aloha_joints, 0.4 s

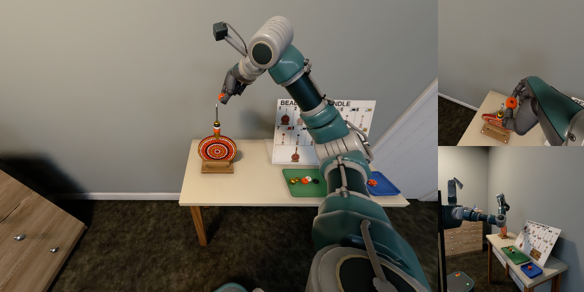R joints 72 57 -31 110 65 -99 70, 550 -246 334, 19 38 -90, 90 -44 0, 13, tips 18 28 106, 17 65 108, 6 45 62, -10 43 56, -22 42 51. Torso joints 525. Base. Head -25 42. Camera 129 -39 553, 67 -31 -67, -42 -91 0
[1.257, 1.001, -0.548, 1.919, 1.139, -1.726, 1.221, 0.13, 0.018, 0.028, 0.106, 0.017, 0.065, 0.108, 0.006, 0.045, 0.062, -0.010, 0.043, 0.056, -0.022, 0.042, 0.051, 0.525, 0.000, 0.000, 0.000, -0.437, 0.732]

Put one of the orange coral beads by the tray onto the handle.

[1.266, 0.953, -0.579, 1.910, 1.096, -1.722, 1.244, 0.00, 0.017, 0.030, 0.105, 0.018, 0.060, 0.106, 0.006, 0.045, 0.062, -0.011, 0.042, 0.056, -0.021, 0.041, 0.051, 0.525, 0.000, 0.000, 0.000, -0.435, 0.733]
